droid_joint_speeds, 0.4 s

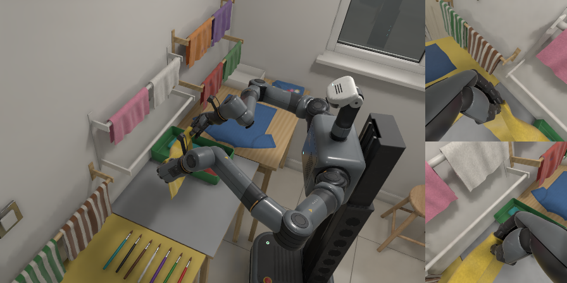R joints 77 45 -54 116 52 -104 171, 610 -22 382, 60 51 -62, 28 -86 -43, 0, tips 17 45 121, 24 57 125, 6 55 124, -13 51 121. L joints 85 80 -69 107 88 -56 114, 670 174 385, 21 -76 -62, -72 -55 43, 0, tips 15 -44 121, 24 -57 125, 6 -56 124, -13 -51 121. Torso joints 618. Base. Camera 465 1039 1346, 4 -73 -68, -99 -12 7

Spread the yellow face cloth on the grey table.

[-0.27, 0.00, -0.25, -0.03, -0.43, 0.30, 0.03, 1.00, 0.000, 0.000, 0.000, 0.000, 0.000, 0.000, 0.000, 0.000, 0.000, 0.000, 0.000, 0.000, -0.30, -0.13, -0.12, -0.03, -0.42, 0.38, 0.14, 1.00, 0.000, 0.000, 0.000, 0.000, 0.000, 0.000, 0.000, 0.000, 0.000, 0.000, 0.000, 0.000, 0.000, 0.000, 0.000, 0.000]
